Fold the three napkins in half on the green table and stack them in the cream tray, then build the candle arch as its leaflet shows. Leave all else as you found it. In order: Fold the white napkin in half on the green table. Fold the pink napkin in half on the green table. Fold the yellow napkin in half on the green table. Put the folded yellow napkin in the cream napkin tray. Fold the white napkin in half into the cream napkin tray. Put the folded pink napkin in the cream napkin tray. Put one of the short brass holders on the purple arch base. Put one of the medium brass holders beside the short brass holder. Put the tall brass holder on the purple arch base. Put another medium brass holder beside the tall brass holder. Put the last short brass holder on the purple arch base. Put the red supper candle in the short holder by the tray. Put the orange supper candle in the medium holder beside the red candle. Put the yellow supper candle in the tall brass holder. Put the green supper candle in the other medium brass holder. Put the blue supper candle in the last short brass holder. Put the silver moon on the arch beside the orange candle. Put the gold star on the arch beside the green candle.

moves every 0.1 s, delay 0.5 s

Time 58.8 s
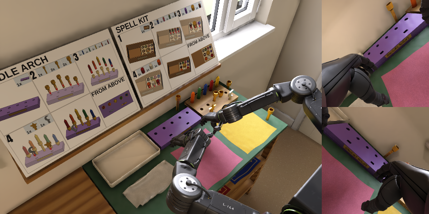C546 R563753456501600500435500576069t512499605i518581606m503580606r489580602l476581590e649683449 L529753426501600500566500424070t512502605i518419606m503419606r489419603l478421590e522687338

R512509487 L512510488
R513510487 L513511488
R513511487 L513511488
R512511487e502504501 L512511488
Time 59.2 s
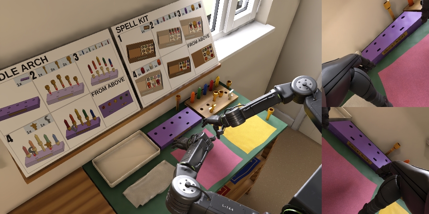C546 R566756453500600500435500576080t512489603i518589604m503590605r490589602l476588586e651684450 L532756423501600500566500425081t513510603i518413605m503410605r489410602l477413586e521688337

R511511488e501504501 L512511488500501501500e500503500
R510511489e501504501 L511512489
R510512490500500501500e501506501 L510511490
R509512491e501506501 L509512491
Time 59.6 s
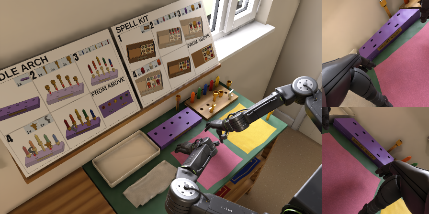C546 R570760448500600500435500576080t512489603i518589604m503590605r490590602l476588586e653686451 L536760419501600500566500425081t513511603i518413605m503410605r489409602l477414587e521690336

R508512492e501507501 L507512492
R506512493 L506512494
R505511494 L505511495
R503508495 L504508496
